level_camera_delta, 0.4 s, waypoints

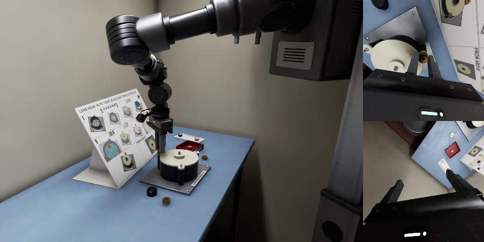R 290 -9 1198, 0 100 0, -88 0 -48, 110. L -71 383 904, 0 100 0, -49 0 87, 23. Base. Camera 479, 1 29 96, 100 -2 0

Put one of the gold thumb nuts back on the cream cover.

R500500500 L501501500499615501477 B500500499
